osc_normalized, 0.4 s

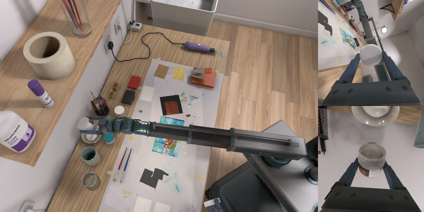R 813 -769 152, 75 -60 -26, 63 78 0, 66. L 487 -141 215, -26 -97 0, -25 7 97, 66. Camera 741 -158 1252, -25 -41 -88, -87 50 1

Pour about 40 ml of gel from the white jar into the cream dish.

[0.001, -0.001, -0.005, -0.004, -0.009, 0.012, -0.40, 0.000, 0.000, 0.000, 0.000, 0.000, 0.000, -0.39]
